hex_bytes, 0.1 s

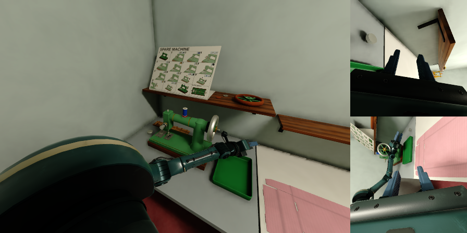R 595 325 -60, -38 35 85, 59 80 -7, 39. L 407 438 474, 92 17 36, 34 -81 -48, 40. Base. Head 50 29. Camera 1356, 0 48 87, 100 0 0

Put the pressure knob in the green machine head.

800800800800800800A4C7F37C48398857E18B6A39800800800800800
